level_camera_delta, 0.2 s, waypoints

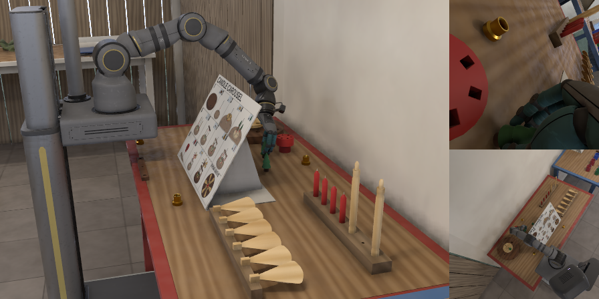R 120 565 1575, -25 97 -6, 24 0 -97, 16, tips 13 24 104, 20 53 106, 5 52 105. Base. Camera 594, -1 34 94, 100 2 0

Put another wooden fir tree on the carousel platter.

R500491502500500500485t501509498i499495499m500496499 B501500500
